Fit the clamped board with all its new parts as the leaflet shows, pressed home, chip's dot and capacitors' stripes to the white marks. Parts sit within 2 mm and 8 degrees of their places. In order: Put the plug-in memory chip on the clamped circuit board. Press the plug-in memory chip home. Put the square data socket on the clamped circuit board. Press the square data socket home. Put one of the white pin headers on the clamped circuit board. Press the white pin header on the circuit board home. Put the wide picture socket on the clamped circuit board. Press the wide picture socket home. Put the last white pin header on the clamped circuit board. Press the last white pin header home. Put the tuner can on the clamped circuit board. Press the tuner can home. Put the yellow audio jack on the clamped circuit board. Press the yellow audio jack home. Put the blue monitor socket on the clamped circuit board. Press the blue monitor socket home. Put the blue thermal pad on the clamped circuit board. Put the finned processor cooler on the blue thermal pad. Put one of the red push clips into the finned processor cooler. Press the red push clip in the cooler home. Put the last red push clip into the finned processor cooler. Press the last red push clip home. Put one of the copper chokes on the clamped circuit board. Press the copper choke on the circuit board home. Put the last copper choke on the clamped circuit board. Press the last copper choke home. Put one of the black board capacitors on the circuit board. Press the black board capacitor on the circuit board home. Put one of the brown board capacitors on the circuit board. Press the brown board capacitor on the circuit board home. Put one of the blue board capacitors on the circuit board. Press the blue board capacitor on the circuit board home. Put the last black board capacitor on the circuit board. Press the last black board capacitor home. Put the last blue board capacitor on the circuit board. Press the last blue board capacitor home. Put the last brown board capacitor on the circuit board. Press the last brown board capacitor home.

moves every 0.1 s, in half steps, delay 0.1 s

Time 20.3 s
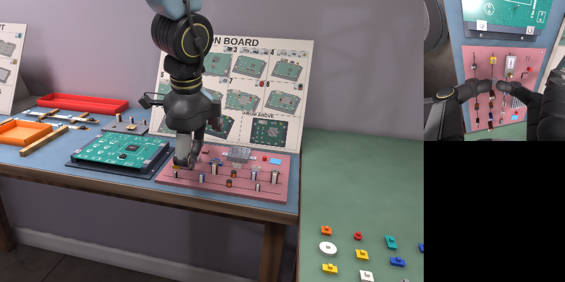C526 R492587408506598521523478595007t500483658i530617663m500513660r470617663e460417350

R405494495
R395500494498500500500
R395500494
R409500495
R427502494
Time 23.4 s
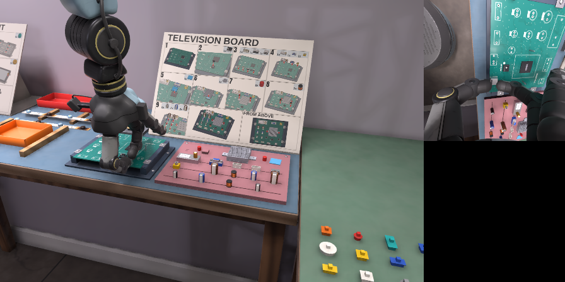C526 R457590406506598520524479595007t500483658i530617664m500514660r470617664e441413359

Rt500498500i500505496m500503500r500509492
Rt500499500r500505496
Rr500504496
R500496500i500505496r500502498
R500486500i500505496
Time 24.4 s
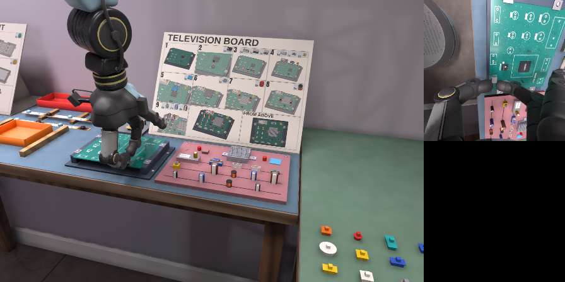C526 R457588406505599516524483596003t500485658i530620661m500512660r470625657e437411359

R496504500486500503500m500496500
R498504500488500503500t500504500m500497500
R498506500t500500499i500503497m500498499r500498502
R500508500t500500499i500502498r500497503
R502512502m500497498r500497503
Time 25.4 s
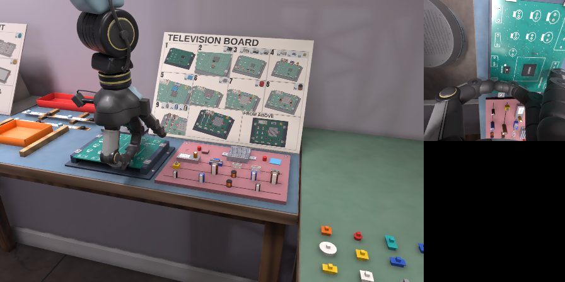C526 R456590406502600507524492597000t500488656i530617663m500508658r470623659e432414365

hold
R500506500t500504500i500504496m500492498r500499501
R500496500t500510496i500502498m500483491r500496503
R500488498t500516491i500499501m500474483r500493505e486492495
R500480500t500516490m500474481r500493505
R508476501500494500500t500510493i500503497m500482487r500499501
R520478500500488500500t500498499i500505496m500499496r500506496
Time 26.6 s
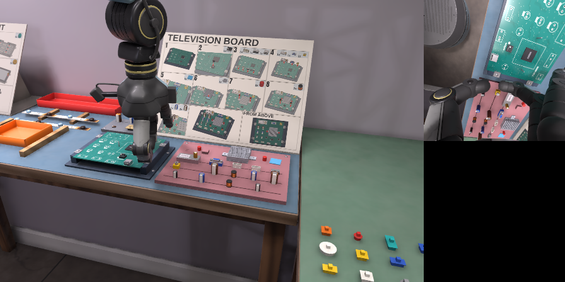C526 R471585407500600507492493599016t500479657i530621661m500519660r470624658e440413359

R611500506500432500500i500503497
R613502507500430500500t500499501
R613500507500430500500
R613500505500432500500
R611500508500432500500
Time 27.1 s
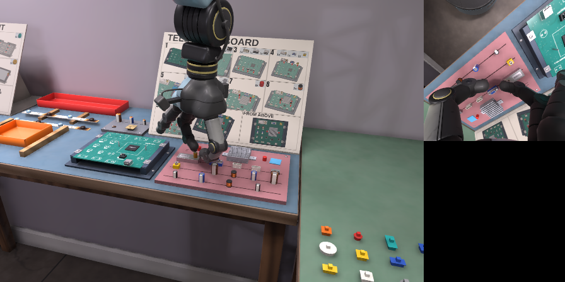C526 R499585409497600505436494577019t500477658i530624657m500520660r470623658e464420351

R609502508500432498500
R605502508500434498500
R587508505500446500500
R566516503502458500500
R540524503502474498500
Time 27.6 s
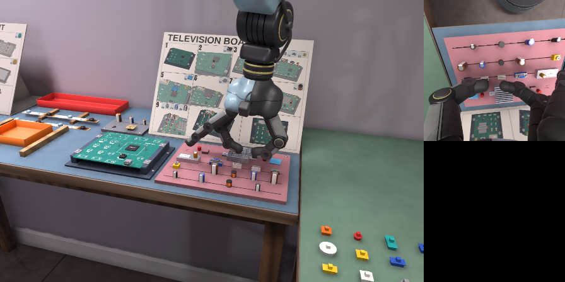C526 R524586410495600502405495532019t500477658i530624657m500520660r470623658e484431343

R520528502500488498500
R506522502500496498500
R502510500
hold
hold
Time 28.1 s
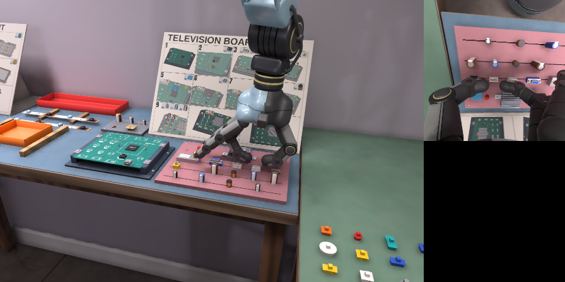C526 R528591410496600502403495523019t500477658i530624657m500520660r470623658e489437343

hold
hold
hold
R500506500e498504506
R500512500500500502500e501508508
R500514502e505510508
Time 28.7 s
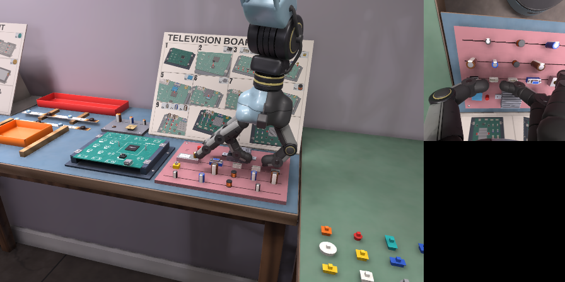C526 R528591410496600502403495523019t500477658i530624657m500520660r470623658e489437343

R500512502e504508504
R500508500
R498506500
hold
Rt500504500m500497500
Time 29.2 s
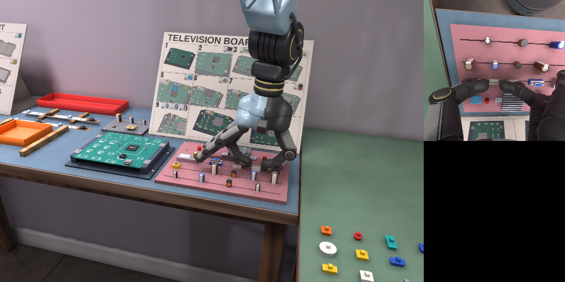C526 R528594410495600502403495523019t500477658i530624657m500520660r470623658e489439344

Rt500506500m500495500
hold
Rt500504500m500495500
Rt500499499i500499501m500499499r500501499
Ri500498502r500500499
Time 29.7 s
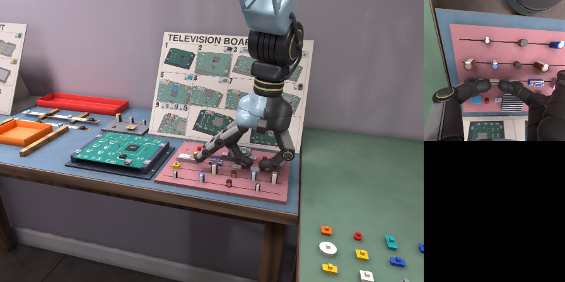C526 R528594410495600502403495523012t500482659i530624657m500517661r470623658e489439344

Ri500497503r500499500
Rt500501500m500499500
Rt500501500
Ri500499500r500504496
Ri500500499
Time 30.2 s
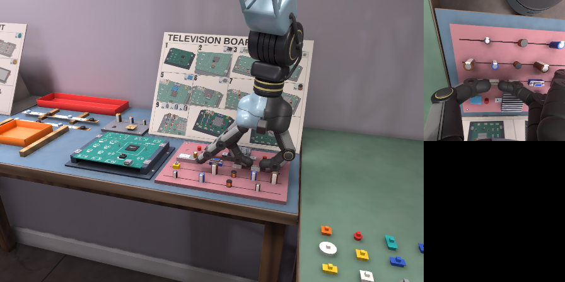C526 R528594410495600502403495523013t500481658i530622660m500517660r470617663e489439344

Ri500500499m500498499
Ri500500501
hold
hold
R500498500
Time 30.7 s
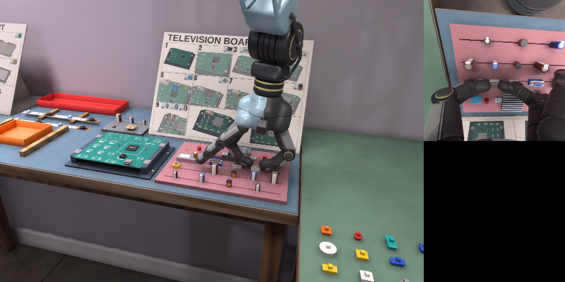C526 R528594410495600502403495523013t500481658i530621660m500517660r470617664e489439344

R500494500
R500486500
R500480500
R494470500
R486462501
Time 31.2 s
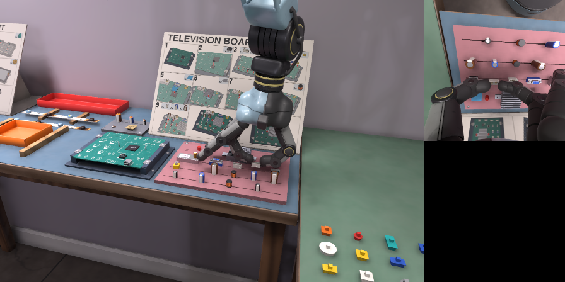C526 R528591410495600502403495523013t500481658i530620661m500517660r470617664e489438343

R468460500
R446466500
R418480502
R396492504
R384498503
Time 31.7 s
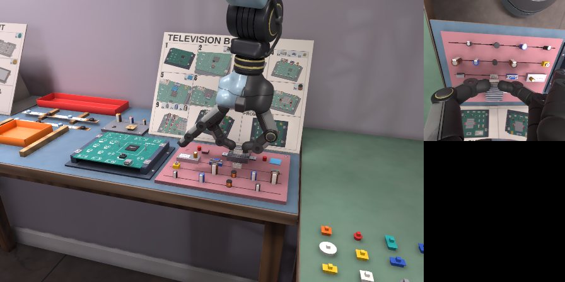C526 R515583411495600502403495523013t500481658i530620661m500516660r470617664e482429342

R382500503
R380498503
R380498503
R380500503498500500500
R380500503
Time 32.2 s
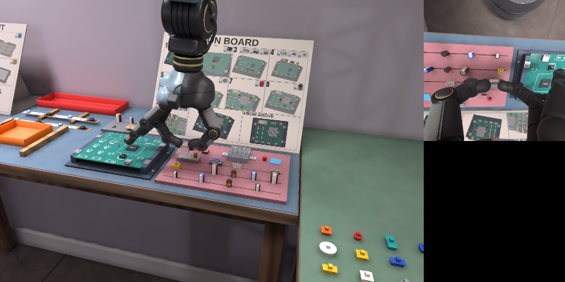C526 R485583412496600502403495523013t500481658i530620661m500516660r470617664e468420348

R380500505
R382498503
R382500503
R382500503
R382500503
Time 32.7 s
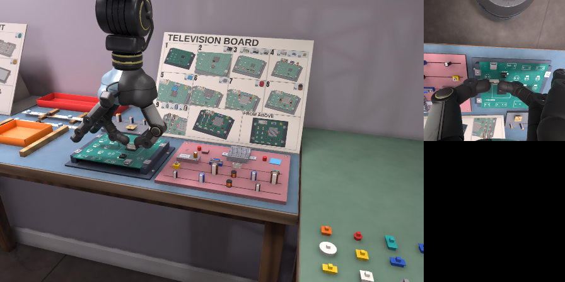C526 R454583413496600501403496524013t500481658i530620661m500516660r470617664e451414354

R386500505
R402502504
R424508502
R454518500498500502500
R476524500
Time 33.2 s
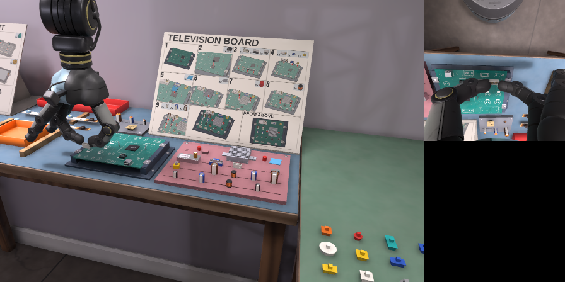C526 R430584414496600501403495524013t500481658i530620661m500516660r470617664e436412360

R492518501
hold
hold
hold
hold
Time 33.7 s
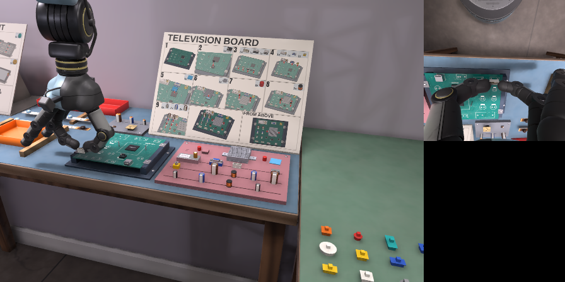C526 R428587414495600501403495524013t500481658i530620661m500516660r470617664e435414363

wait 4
R498502502
R496506502
hold
R500504500
R500504500
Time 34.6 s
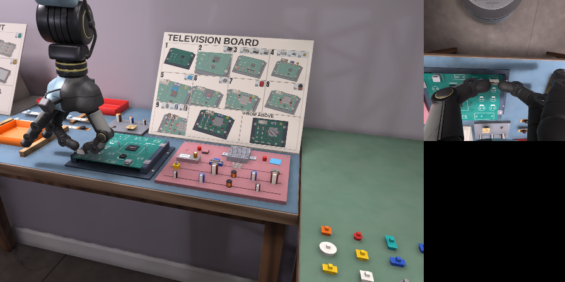C526 R427588414495600501403495524013t500481658i530620661m500516660r470617664e435415364

R500506500
hold
R500502498
R500502500
R500502500
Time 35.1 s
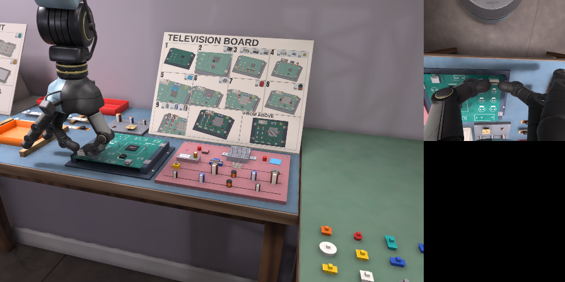C526 R428589414495600501403495524013t500481658i530620661m500516660r470617664e435415365

hold
hold
Rm500499500r500503498
Rt500500499m500499500r500501500
Rt500499500m500501500
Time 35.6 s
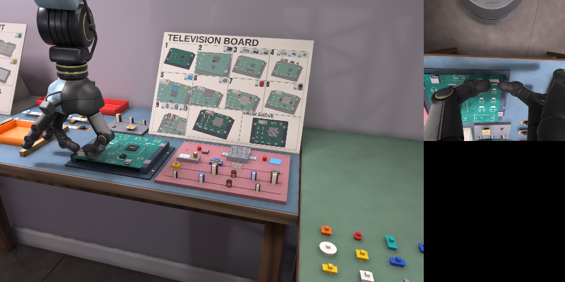C526 R428589414495600501403495524013t500481658i530620661m500517660r470618663e435416365

hold
Rt500498500m500503500r500501499
Ri500502498m500502500r500505496
R500496500t500499500i500503497r500506495
R500488500i500504497
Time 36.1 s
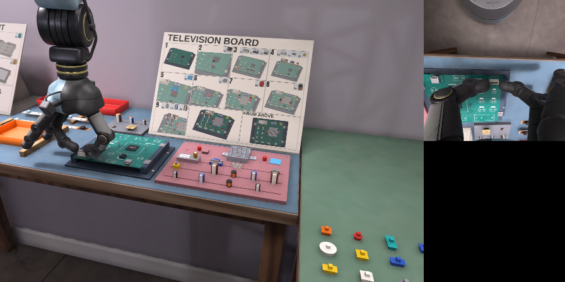C526 R428589414495600501403495524016t500479658i530621660m500519660r470618663e435416365

R500486500t500504500i500503497m500496500r500505495
R500492498500500498500t500505500m500495500
R500500498500500496500t500505500m500495500
R500502500t500504500m500494500
R500502500502500496500t500503500m500495500
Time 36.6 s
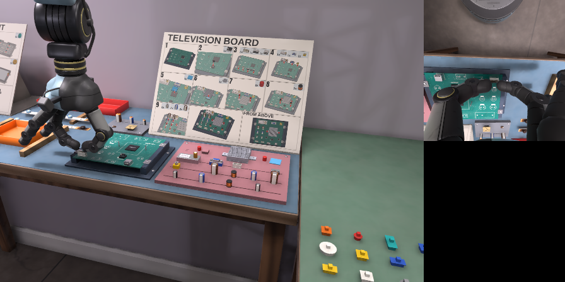C526 R428587414496600501403496523007t500483658i530624657m500514660r470620661e433414364

R502502500502500496500t500503500m500494500
R500500498500500496500t500504500
R500500498500500496500t500504500
R500502500500500496500t500505500
R500506500t500500499i500499501m500498498r500505496
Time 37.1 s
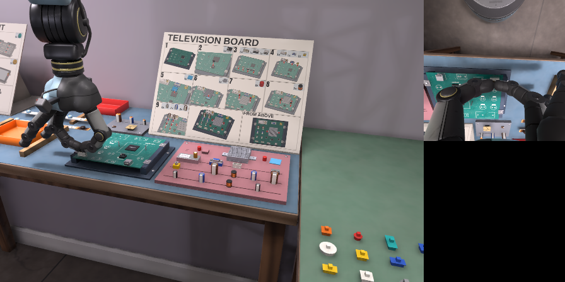C526 R428588414499600501403499524000t500488658i530624657m500508661r470620662e430414365

R500510500t500500499i500498502m500497498r500504497
R500512500i500497503
R500514500r500501499
R500518500i500498502m500498500
R500518500r500499501
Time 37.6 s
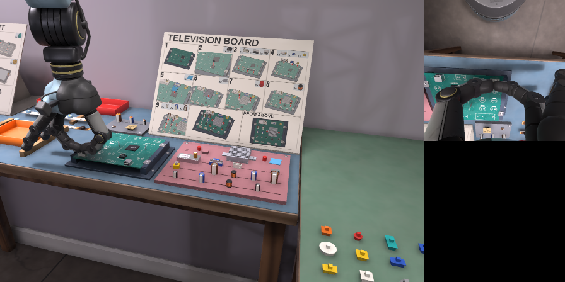C526 R428589414500600501403500524000t500488657i530622659m500507659r470623659e428415367

Ri500499501
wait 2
R500506500t500505499i500499501m500492498
R500496500t500510496i500497502m500483492r500497502
R500486498t500516491i500495504m500475483r500494505
R502480498500502500500t500517490i500495504m500474481r500494505
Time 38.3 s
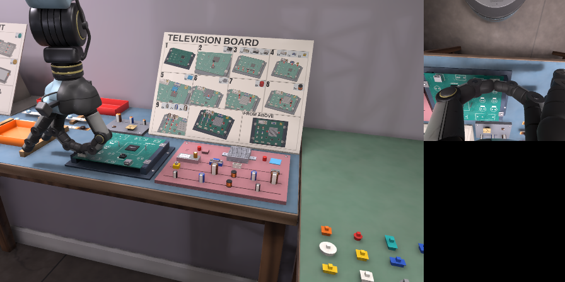C526 R428589414500600501403500524000t500488657i530620662m500506659r470621661e428415366

R522484498500518500500t500510493i500499501m500483487r500498502
R546492498500536500500t500498498i500505496m500500496r500504496
R576498496500560502500t500489502i500508493m500513501
R596500495502576502500t500489502i500507494m500514501r500509492e526504496
R610500494502588500500i500504496m500511502r500510491e528506498
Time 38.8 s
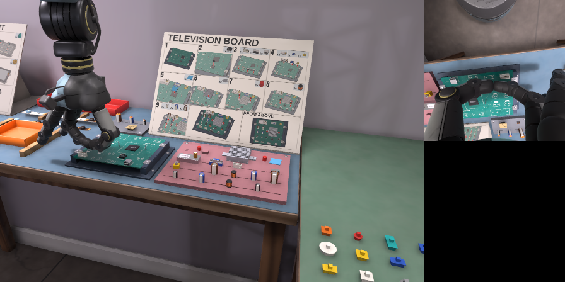C526 R436586413500600501411500546000t500486656i530620661m500509658r470617664e431413363

R614500493500592500500i500502498r500509492e528508498
R616500493500594500500r500505496
R618500493502594500500
R616500495502594500500r500501499
R616500493502592500500
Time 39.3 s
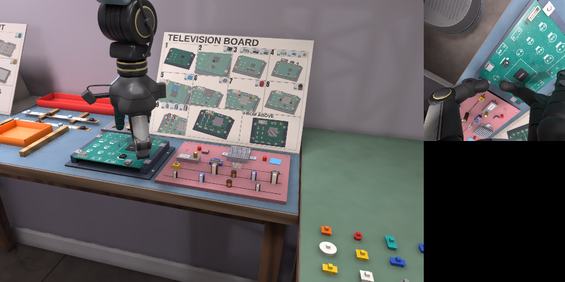C526 R465586412500600502472498596019t500478658i530624657m500520660r470625657e439415363

R616500495502592500500
R616500493500592498500
R616502493500592498500
R616502495502592498500
R616500493502594496500
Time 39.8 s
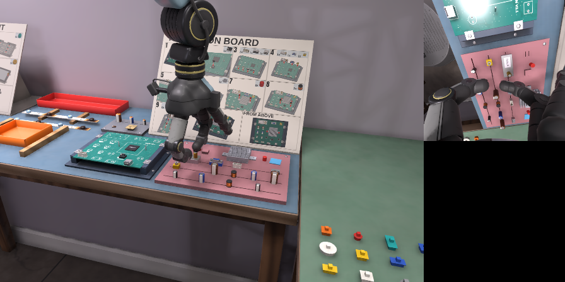C526 R495586410502600502552497585019t500477658i530624657m500520660r470625657e445421366

R616500493502594496500
R614500495502592496500
R614500495502590496500
R606500496500582496500
R590502497500572498500e515554535
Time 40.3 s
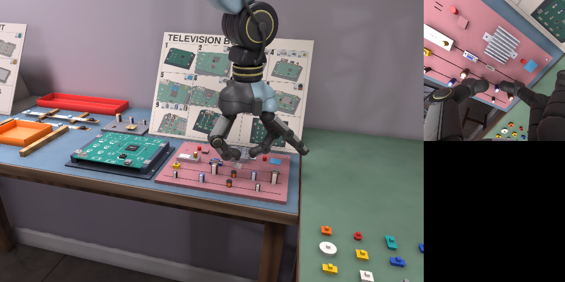C526 R524586408505600501598495519019t500477658i530624657m500520660r470625657e450432375

R566506497502554498500e512544527
R544510497502534498500e511532517
R520520496500516498500e509522511
R506526498500506498500
R500520500
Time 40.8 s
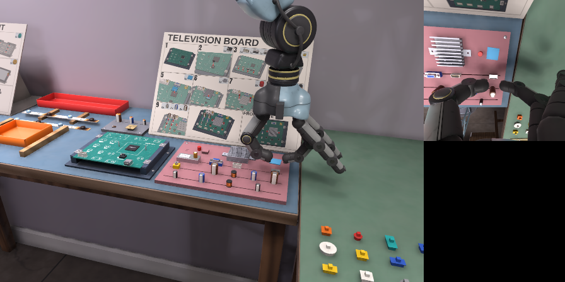C526 R539588408505600499597495476019t500477658i530624657m500520660r470625657e454443381

R500508500
hold
hold
hold
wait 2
R498506502
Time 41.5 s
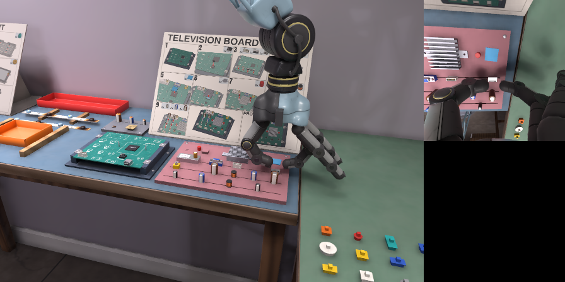C526 R540591408506600499597494476019t500477658i530624657m500520660r470625657e455444381

R496512504500498500500
R496514504
R498510502
R500508500
hold
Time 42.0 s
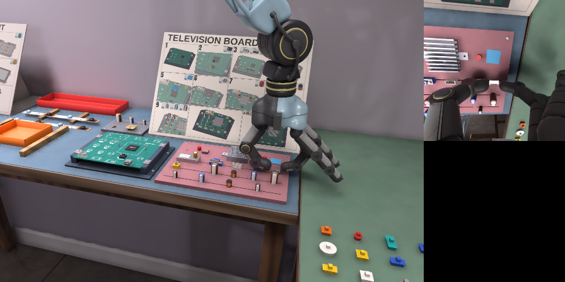C526 R539593408506600499597494477019t500477658i530624657m500520660r470625657e455446382

hold
Rt500502499m500498500
Rt500506499m500495500
Rt500505500
Rt500504500m500495500
Rt500499500m500499500
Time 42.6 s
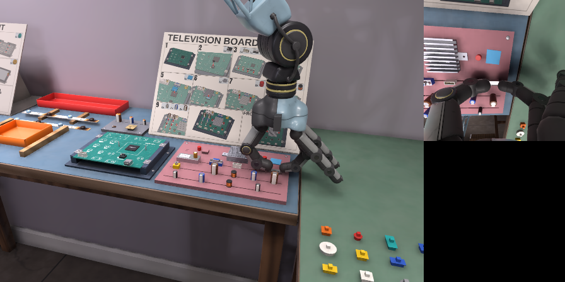C526 R539594408506600499597494477013t500481658i530624657m500517660r470625657e455446382

Ri500498502m500499499r500498502
Ri500497503r500497502
Rt500501499m500498499r500498502
Rr500498501
Rr500498502
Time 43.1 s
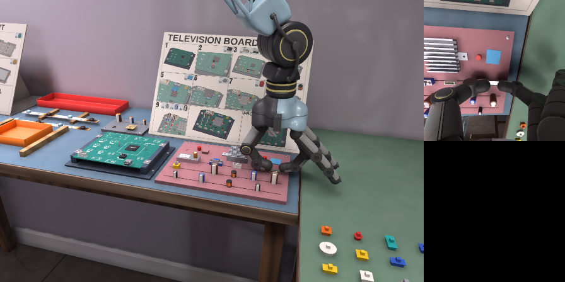C526 R539594408506600499597494477013t500480658i530622659m500516660r470622659e455446382

Rt500501500
Ri500500499
Rr500501499
Ri500500499
Ri500500501
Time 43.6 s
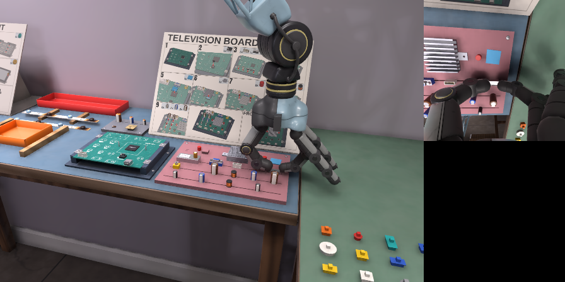C526 R539594408506600499597494477012t500480658i530621660m500516660r470621661e455446382

Rr500499500
hold
R500496500
R500492500
R500484500i500501499r500500501
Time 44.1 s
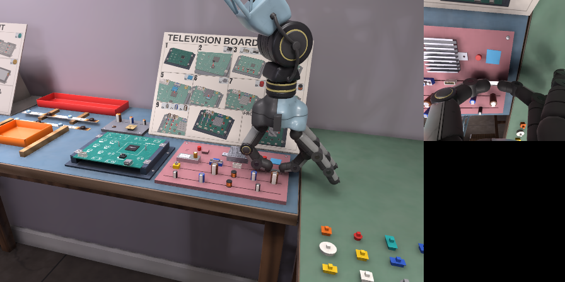C526 R539594408506600499597494477012t500480658i530621661m500516660r470620660e455446382

R496476500
R492466501
R480462500i500499501r500501499
R464466499
R440474499
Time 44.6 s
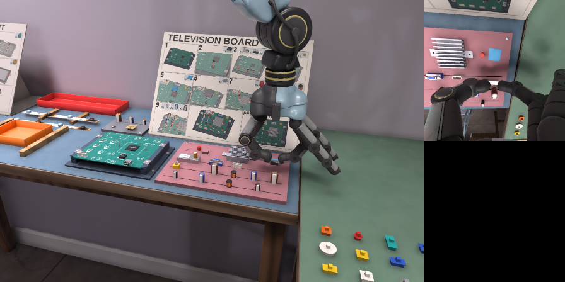C526 R537587408506600499597494477012t500480658i530621660m500516660r470621661e452441381

R414486501i500501499
R398494500
R390500500
R388500501i500499500
R386500501
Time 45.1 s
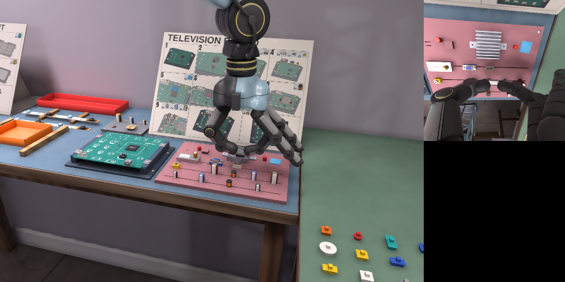C526 R516584408506600500597494477012t500480658i530622660m500516660r470620661e439431379

R386500501e429470495
R388500501e429472495
R388500501e431474491
R388500499e433474489
R388500499500498502500e433476489
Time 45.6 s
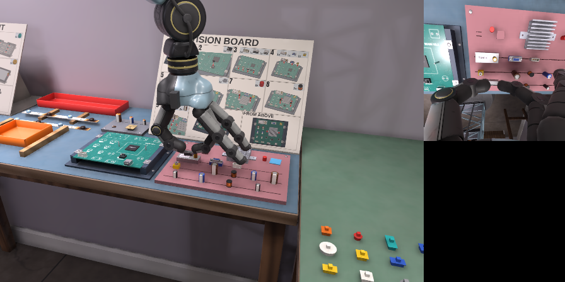C526 R487584408506600500597494477012t500480658i530620660m500516660r470620661e421423378

R388498501
R390500500
R392500500
R404502499
R422506500
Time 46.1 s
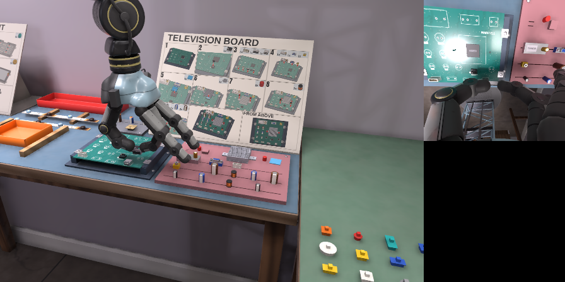C526 R459584408505600500597495477012t500480658i530620660m500516660r470620661e404418374

R446514500
R470522500
R486520501
R496510498
R500502500
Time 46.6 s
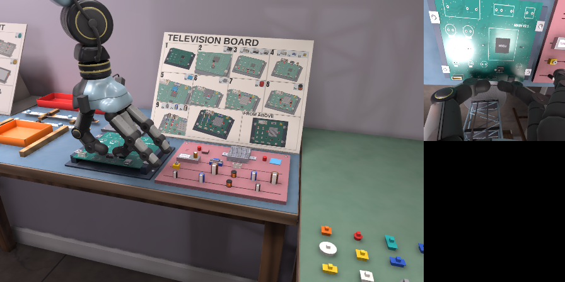C526 R446588409505600500597495477012t500480658i530620660m500516660r470620661e397418375

hold
hold
hold
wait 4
R498502500
R496504500
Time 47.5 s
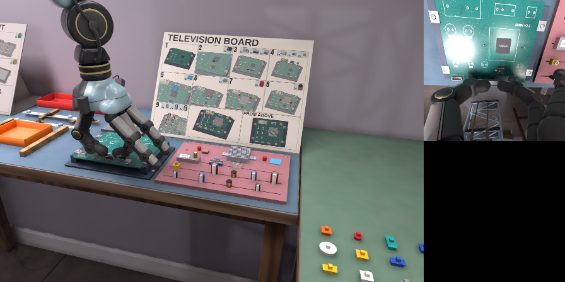C526 R446588409505600500597495477012t500480658i530620660m500516660r470620661e398418375

R496504500
R498504500
R500504500
R500504500
R500504500
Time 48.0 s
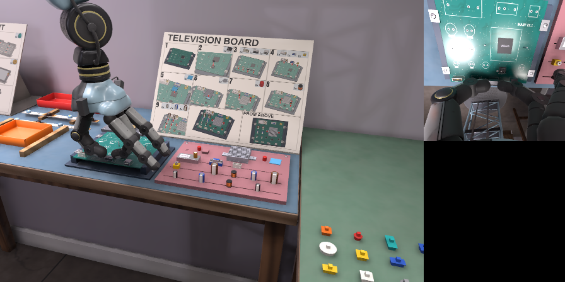C526 R446589409505600500597495477012t500480658i530620660m500516660r470620661e398419376

R500504500
R500504500
hold
hold
Rm500499500r500502498
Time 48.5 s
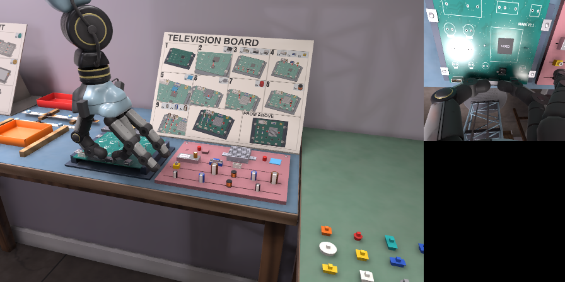C526 R446590409505600500597495477013t500480658i530620660m500516660r470620661e398419376

Rr500501499
Rt500499500m500501500r500501500
hold
Rt500498500m500502500r500501499
Rt500499500i500502498m500502500r500503497
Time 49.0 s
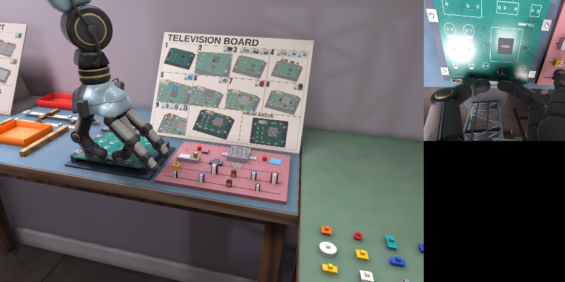C526 R445590409505600500597495477013t500480658i530620660m500516660r470619662e398419376

R500498500i500503498r500504497
R500492500i500504498r500504497
R500488500t500503500i500503498m500498500r500503497
R500490500500500502500t500506500m500495500
Rm500495500
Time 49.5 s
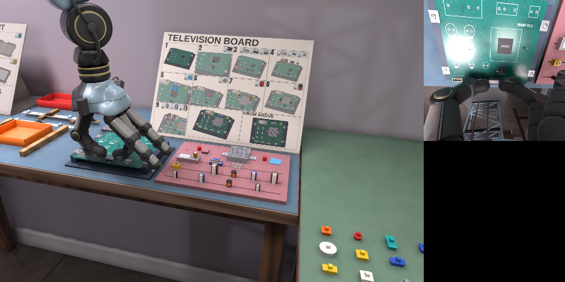C526 R445589409505600500597495478015t500479658i530625657m500518660r470624658e398419375

R500500500500500504500t500505500m500495500
Rt500504500m500495500
R500502500502500504500t500504500m500495500
R500502502502500504500t500504500m500495500
R500500500500500504500t500504500
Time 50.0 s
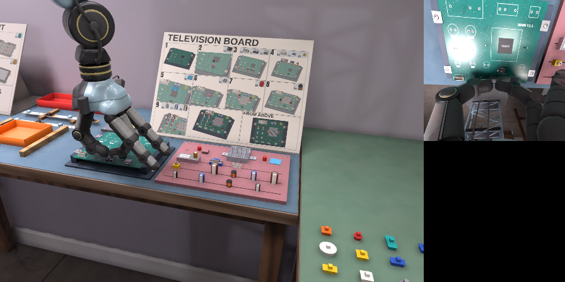C526 R445588409503600501597498478000t500486658i530623659m500510660r470620661e400418375

R500500500500500504500t500500499i500501498m500498499r500504496
R500504500t500501499i500501499m500498499r500504497
R502508500i500501499r500503497
R498512500i500502498m500498499
R498514500
